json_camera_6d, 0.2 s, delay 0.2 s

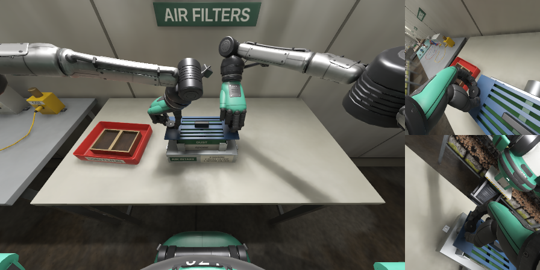R 106 -39 468, -1 65 76, 8 76 -65, 28, tips 15 24 124, 23 67 125, 6 67 125, -10 40 66, -21 39 60. L -109 -40 468, -1 63 77, 86 41 -32, 28, tips 15 -24 124, 24 -67 125, 6 -67 125, -10 -40 66, -21 -39 59. Base. Head 0 41. Camera 1273, 0 -65 -76
{"right": {"position": [0.106, -0.039, 0.468], "rotation": [0.997, -0.053, 0.054, 0.076, 0.757, -0.649], "gripper": 0.028, "thumb": [0.015, 0.024, 0.124], "index": [0.023, 0.067, 0.125], "middle": [0.006, 0.067, 0.125], "ring": [-0.010, 0.040, 0.066], "little": [-0.021, 0.039, 0.060]}, "left": {"position": [-0.109, -0.040, 0.468], "rotation": [0.516, -0.659, 0.547, 0.856, 0.405, -0.320], "gripper": 0.028, "thumb": [0.015, -0.024, 0.124], "index": [0.024, -0.067, 0.125], "middle": [0.006, -0.067, 0.125], "ring": [-0.010, -0.040, 0.066], "little": [-0.021, -0.039, 0.059]}, "base": [0.000, 0.000, 0.000], "head": [-0.003, 0.723]}

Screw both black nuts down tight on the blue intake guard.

{"right": {"position": [0.106, -0.039, 0.469], "rotation": [0.844, 0.409, -0.347, -0.536, 0.645, -0.545], "gripper": 0.006, "thumb": [0.022, 0.074, 0.098], "index": [0.020, 0.041, 0.115], "middle": [0.005, 0.045, 0.113], "ring": [-0.010, 0.041, 0.062], "little": [-0.021, 0.039, 0.056]}, "left": {"position": [-0.110, -0.040, 0.469], "rotation": [0.924, -0.289, 0.250, 0.382, 0.708, -0.595], "gripper": 0.007, "thumb": [0.021, -0.073, 0.100], "index": [0.021, -0.044, 0.117], "middle": [0.006, -0.046, 0.114], "ring": [-0.010, -0.040, 0.061], "little": [-0.020, -0.040, 0.055]}, "base": [0.000, 0.000, 0.000], "head": [-0.003, 0.723]}
